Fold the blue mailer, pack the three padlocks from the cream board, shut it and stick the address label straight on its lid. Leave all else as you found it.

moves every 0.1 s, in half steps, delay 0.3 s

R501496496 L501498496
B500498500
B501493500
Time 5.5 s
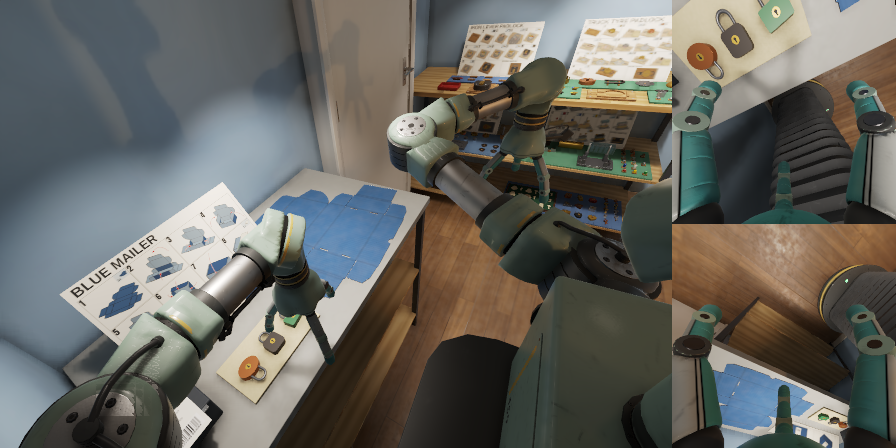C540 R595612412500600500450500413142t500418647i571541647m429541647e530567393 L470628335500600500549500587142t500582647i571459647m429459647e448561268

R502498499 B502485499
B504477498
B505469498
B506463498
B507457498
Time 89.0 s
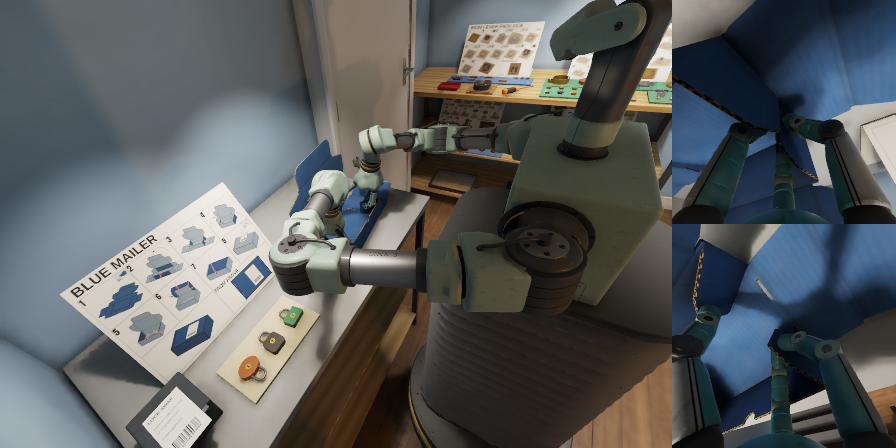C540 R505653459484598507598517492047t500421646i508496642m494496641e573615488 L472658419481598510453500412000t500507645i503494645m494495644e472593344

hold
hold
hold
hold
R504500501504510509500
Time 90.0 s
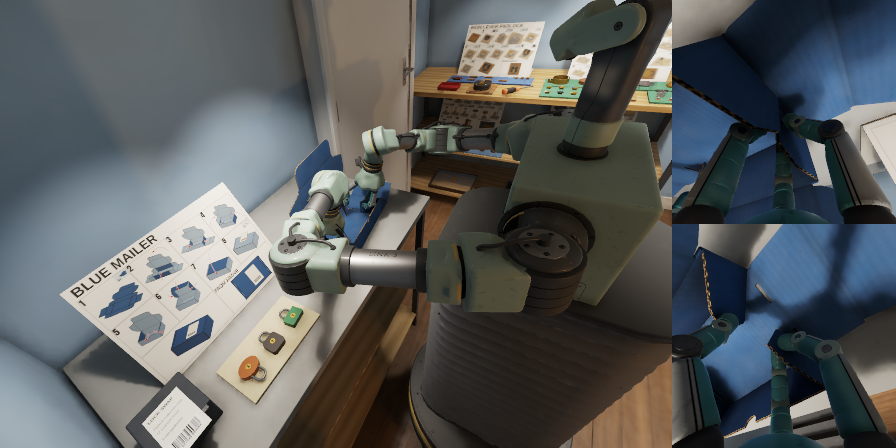C540 R505653459479597509597522486037t500436646i508496642m494496641e574616488 L472658419481598510453500412000t500507645i503494645m494495644e472593344

R508504508505528536500
R506506508502528538500e544558491
R506506508502526538500e545560487
R507506506500524537500e545560485
R507504506501516527500
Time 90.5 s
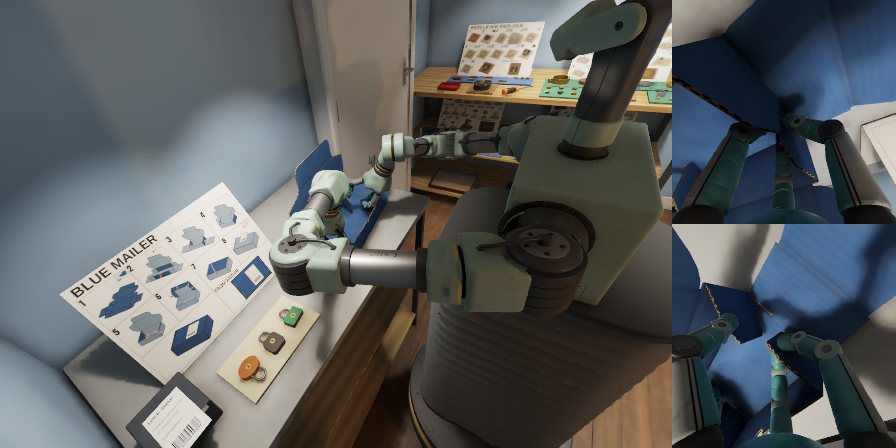C540 R506653462458588520582547468037t500436646i508496642m494496641e583625490 L472658419481598510453500412000t500507645i503494645m494495644e472593344

hold
R502502501500504506500
hold
hold
hold
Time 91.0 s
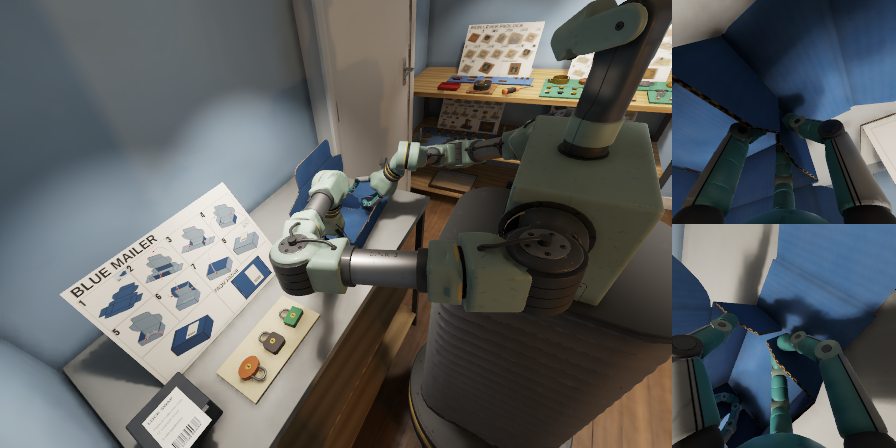C540 R506653463446580525569559460037t500436646i508496642m494496641e589632488 L472658419481598510453500412000t500507645i503494645m494495644e472593344

hold
R501502498502498499500
R498504499502496499500
R498504499500496494500
R498504499497496489500
R498502499495498486500
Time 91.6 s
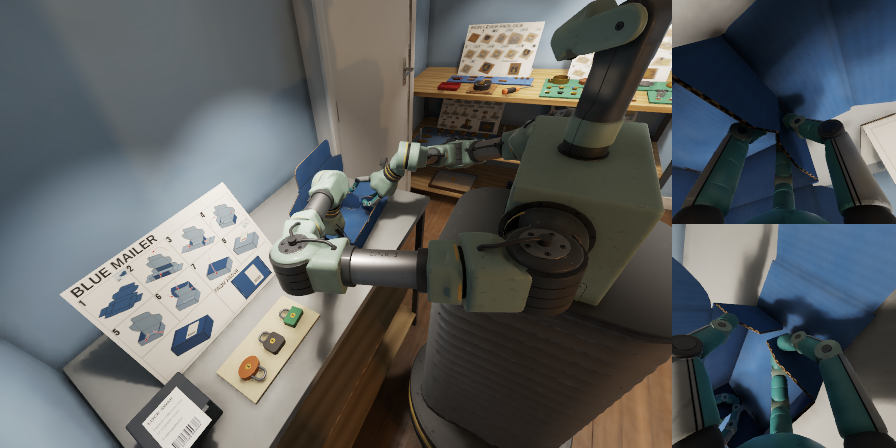C540 R506653463446580526569559460037t500436646i508496642m494496641e589632488 L472658419481598510453500412000t500507645i503494645m494495644e472593344

R500502500494498486500
R501500498495498488500
hold
R501502498t500501500
hold
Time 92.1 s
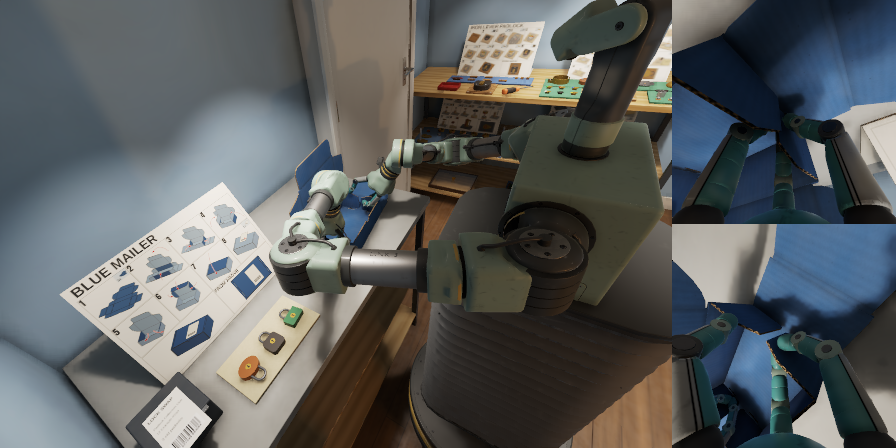C540 R506653464452585522575553459038t500435646i508496642m494496641e587629489 L472658419481598510453500412000t500507645i503494645m494495644e472593344

hold
R498504499498500493500
R498504499494500490500
R498504499494500490500
hold
hold
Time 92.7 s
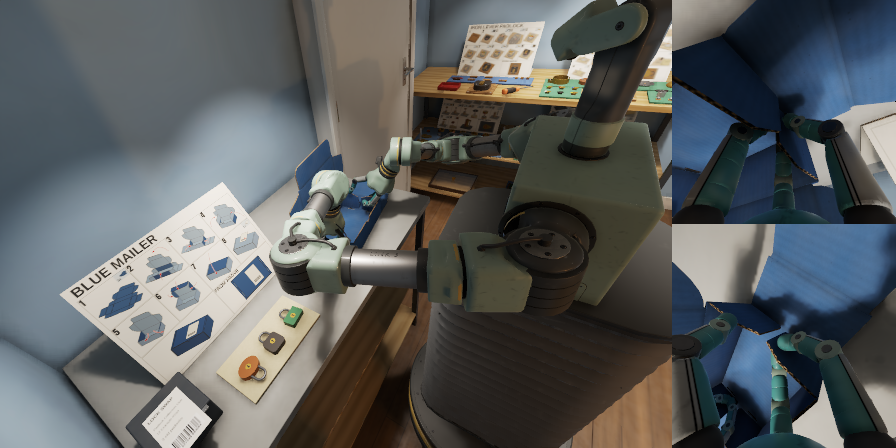C540 R506653464454586522576551459038t500435646i508496642m494496641e586628489 L472658419481598510453500412000t500507645i503494645m494495644e472593344

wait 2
L501498498500500500500
hold
Rt500503501
hold
L501498498500500500500
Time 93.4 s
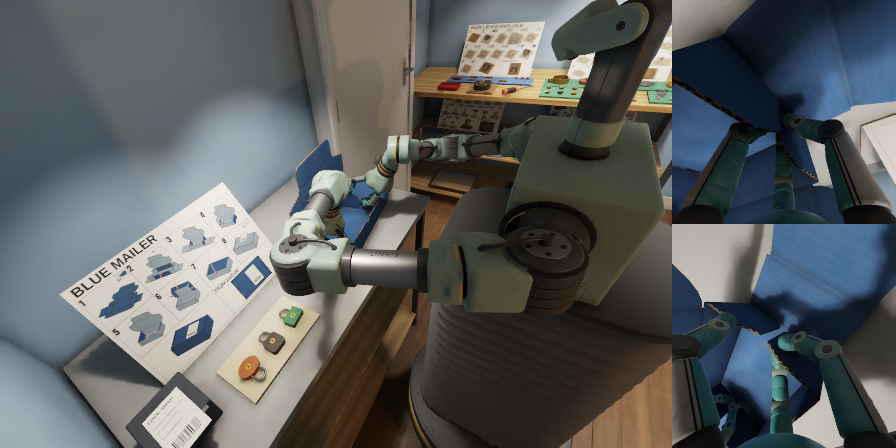C540 R506653464456587520577549459038t500434645i508497643m494497641e585626489 L472658419481598510453500412000t500507645i503494645m494495644e472593344

hold
Li471521469
Lm528518473
Li472521469m527518473
Lt500485492i486512487m514510488
Lt500501500i503500500m497500500
Lt500502500i505499500m495500500
Lt500503499i507499500m494499500
Lt500503499i506499500m494499500
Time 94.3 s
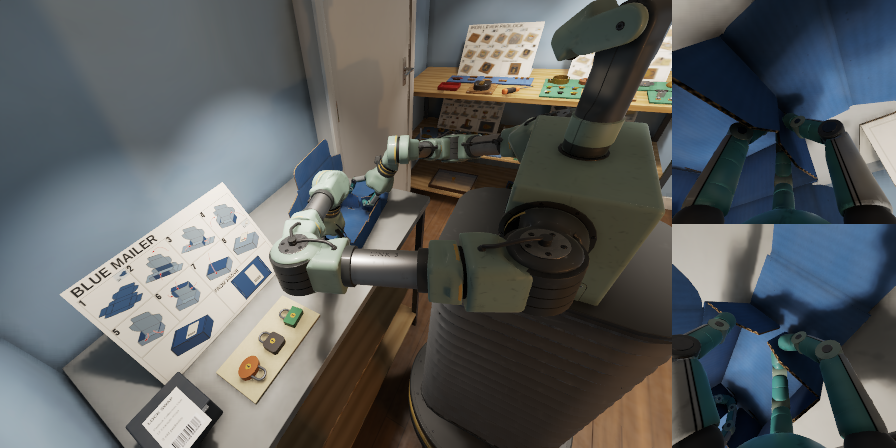C540 R506653464456587520577549459038t500433646i508497643m494497641e585626489 L472658419480597510453500412000t500507645i503494645m494495644e472593343

Lt500508500i511496501m491496501
Lt500518501i518492501m485492502
Lt500518501i517492501m485492502
Lt500512501i512495501m490494502
hold
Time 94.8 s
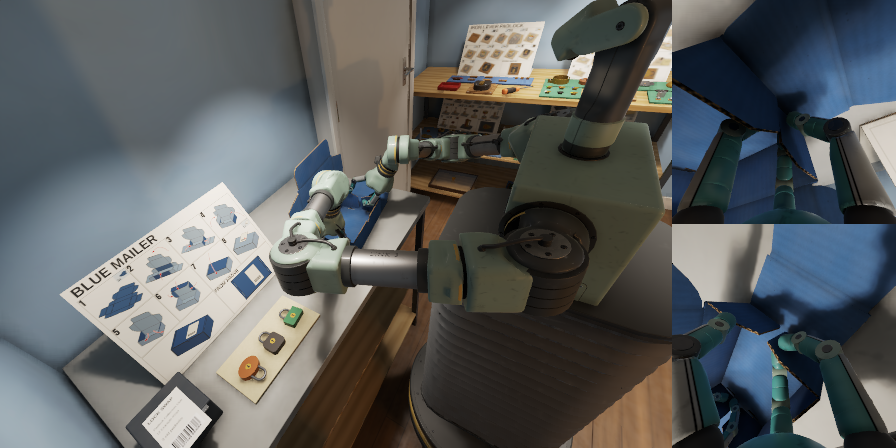C540 R506653464456587520577549459038t500433646i508497643m494497641e585626489 L472658419481598510453500412012t500513645i511492645m486493644e472593343

hold
hold
L502486501i499500500
L502462501
L502438501m501500500
L502422499
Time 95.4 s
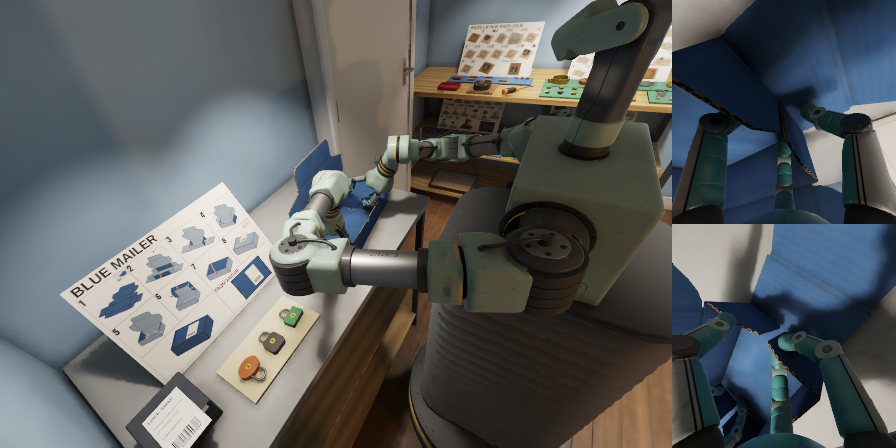C540 R506653464456587520577549459038t500433646i508497643m494497641e585626489 L472658419481598510453500412046t500530647i527485647m473485647e472593343

L498422483500498494500
L491430458501498488500
L483446427505498481500
L475464400507498473500
L471484384508496469500
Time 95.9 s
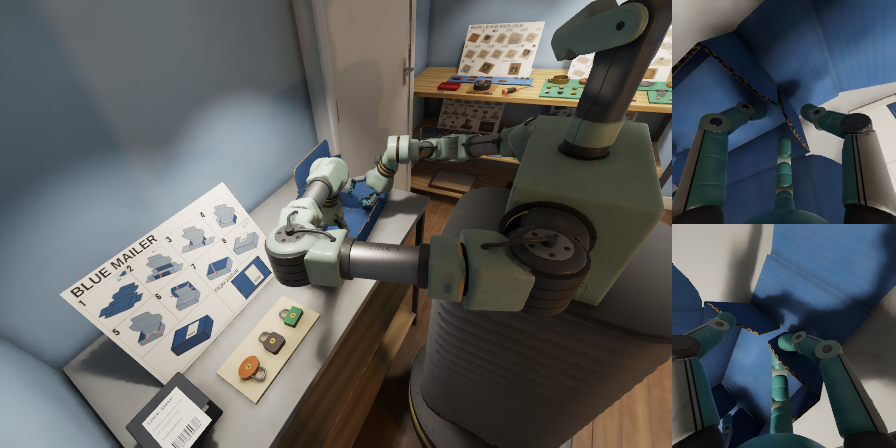C540 R506653464456587520577549459038t500433646i508497643m494497641e585626489 L472647418481598510453500412045t500530647i527485647m473485647e472586343

L465498378508496469500
L463514384507498473500
L463530399506498477500
L471544424505500483500
L482552452505500489500
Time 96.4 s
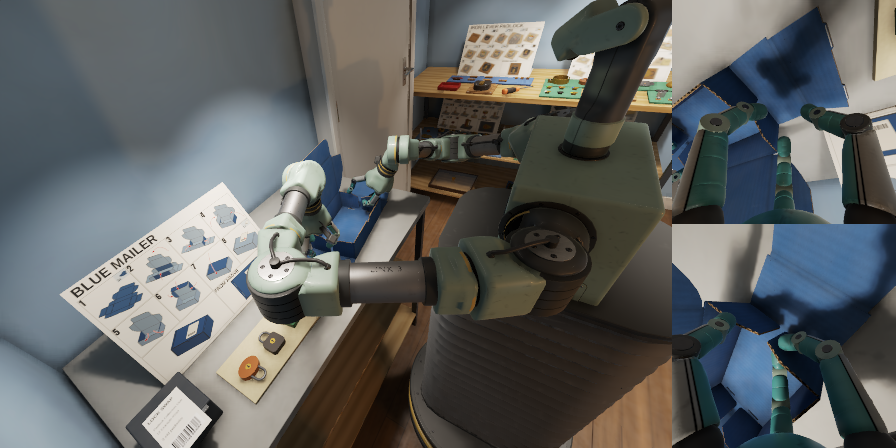C540 R506653463456587520577549459038t500433646i508497643m494497641e585626489 L468641400497599514456512411045t500530647i527485647m474485647e470584322

L492554477
L498556491503500497500
L501546498502500499500
L502528499502500499500
hold
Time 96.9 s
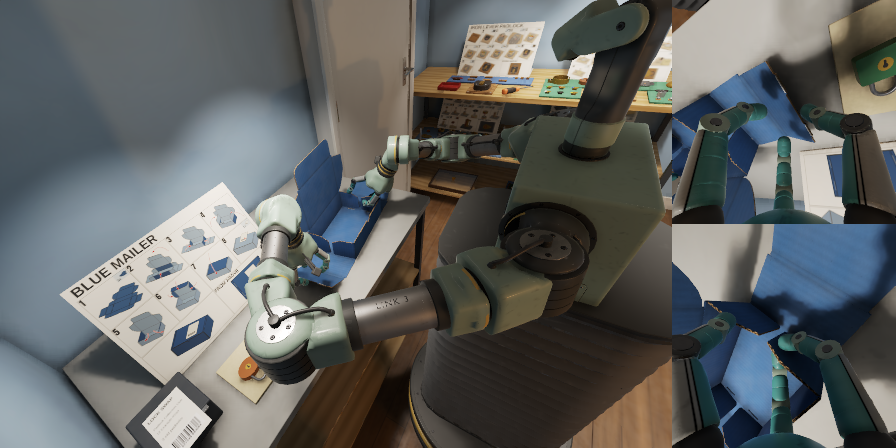C540 R506653463456587521577549459038t500433646i508497643m494497641e585626489 L463649386509598519458521412045t500530647i527485647m474485647e472592306

hold
L502500501
hold
hold
hold
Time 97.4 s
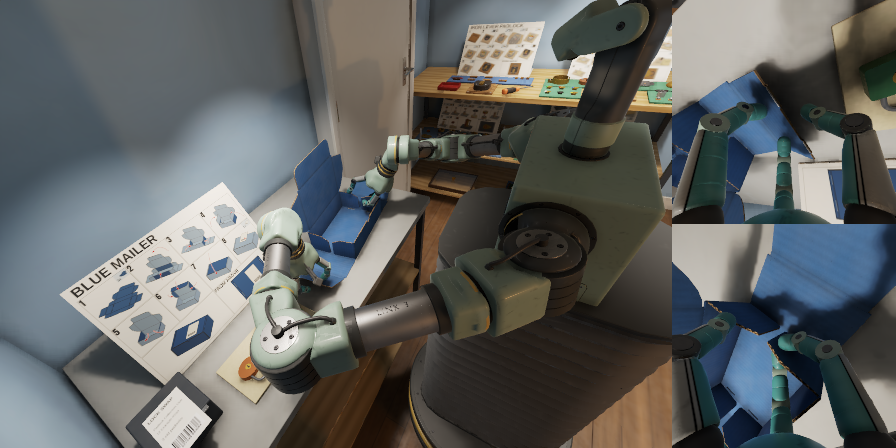C540 R506653463456587521577549459038t500433646i508497643m494497641e585626489 L463655385510597520458522412045t500530647i527485647m474485647e472596305

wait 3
R500508500500500500500 L505496505t500494500i496502500m505502500
R499510502501500502500 L506494508
L508494510i495502500m505503500
L506494510t500494500i495502500m505503500
L506494510t500495500i496503500m504503500
R500508500499500498500 L506494510t500495500i496503500m505503500
L508494510t500494500i496503500m505503500
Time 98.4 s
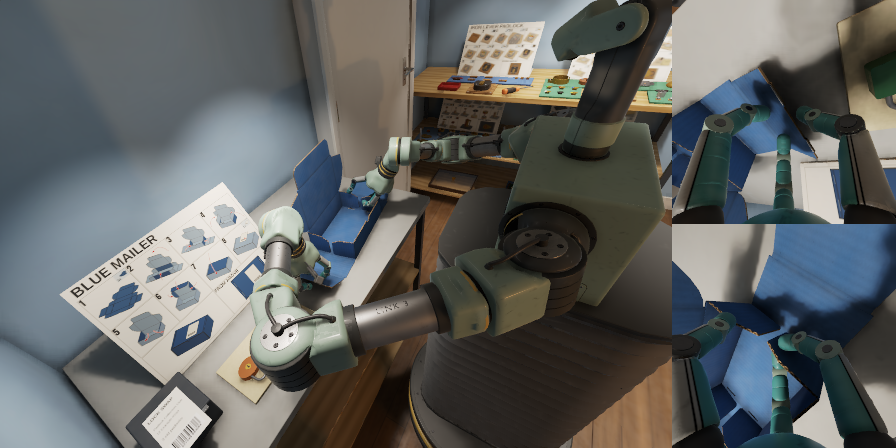C540 R506653464454586522576551459038t500433646i508497643m494497641e586628489 L463655386510597520458522412035t500524647i522487647m478487647e472596306

L508494510t500494500i495502500m505503500
L507494512t500499500i495502500m505503500
L507494512i495503500m505503500
L505494512i495503500m505503500
L506494510i495503500m505503500
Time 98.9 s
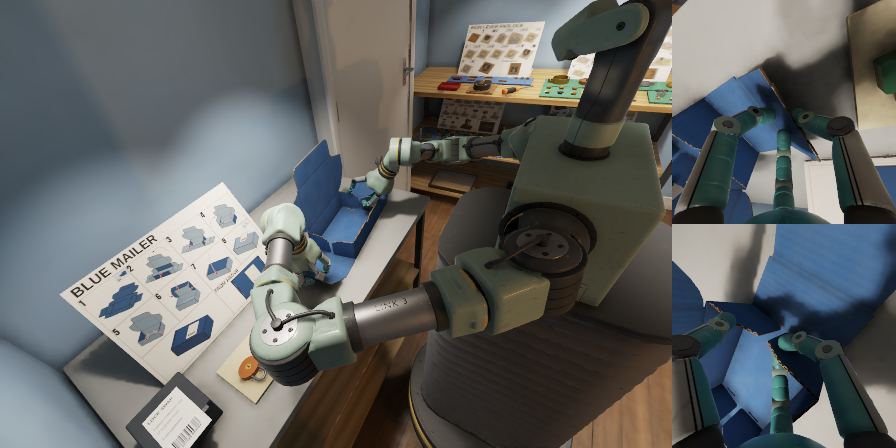C540 R506653464453586522575552460038t500433646i508497643m495497641e586628489 L464654389510597520458522412019t500517647i516491647m485491647e472595308

L506494510i495503500m505503500
L506494510t500500499i495503499m506503499
L508494510i495503499m506504499
L508494510i495503499
L508494510i496502500
